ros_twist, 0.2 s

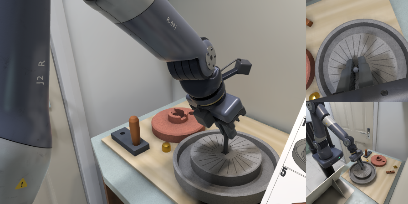R 539 75 123, 49 1 -87, 0 -100 -1, 9. Base. Camera 101 -286 486, 50 74 -45, 81 -59 -7

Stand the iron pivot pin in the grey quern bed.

twist: {linear: {x: -0.003, y: -0.001, z: -0.020}, angular: {x: 0.00, y: 0.00, z: 0.00}}
gripper: {position: 0.000}
cmd_vel: {linear: {x: 0.000, y: 0.000}, angular: {z: 0.00}}
